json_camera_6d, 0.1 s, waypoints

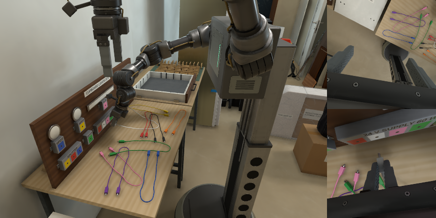R -272 78 1187, -41 74 54, 26 -47 84, 12. L -130 -117 564, 0 87 49, 2 -49 87, 110. Base. Camera 1572, 0 -87 -49
{"right": {"position": [-0.272, 0.078, 1.187], "rotation": [-0.874, -0.486, 0.000, 0.261, -0.471, 0.843], "gripper": 0.012}, "left": {"position": [-0.130, -0.117, 0.564], "rotation": [-1.000, -0.010, 0.019, 0.021, -0.488, 0.873], "gripper": 0.110}, "base": [0.000, 0.000, 0.000]}

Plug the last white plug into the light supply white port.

{"right": {"position": [-0.290, 0.085, 1.197], "rotation": [-0.874, -0.487, -0.005, 0.255, -0.467, 0.847], "gripper": 0.000}, "left": {"position": [-0.130, -0.119, 0.565], "rotation": [-1.000, -0.009, 0.019, 0.021, -0.487, 0.873], "gripper": 0.110}, "base": [0.001, 0.000, 0.000]}
